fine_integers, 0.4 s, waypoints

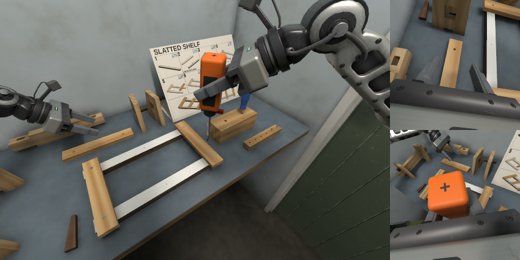R 429 -43 293, 28 77 -58, 94 -34 0, 42. L 561 317 94, 34 -62 -70, -88 -48 0, 65. Base. Camera 123 -5 457, 74 -5 -68, -6 -100 0
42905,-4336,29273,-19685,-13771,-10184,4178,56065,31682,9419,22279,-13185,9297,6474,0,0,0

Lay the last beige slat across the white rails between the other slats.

50460,-17723,28623,-22554,-10501,-11670,138,56343,31626,6271,22228,-13240,9185,6474,-21,0,1
